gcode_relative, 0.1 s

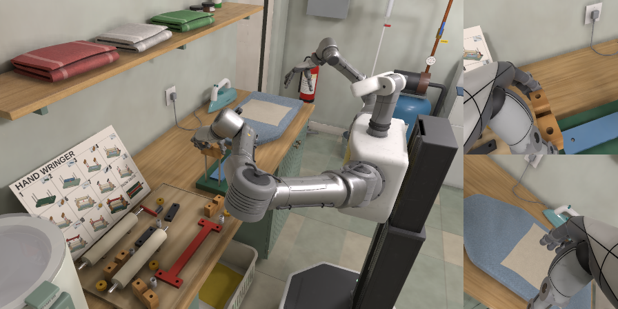R 412 -534 1106, 0 0 -100, 100 0 0, 104, tips 9 -10 133, 25 112 135, 7 113 135, -11 113 131. L 604 107 1069, -3 -42 -91, -100 6 0, 80, tips 11 -3 134, 26 -99 136, 7 -100 135, -11 -46 60. Base. Camera 164 1111 1747, 28 -79 -54, -93 -35 3

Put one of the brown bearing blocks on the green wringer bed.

T2 G91 G1 X0.1 Y0.0 Z-3.9 A0.0 B0.0 C0.0 S65.6
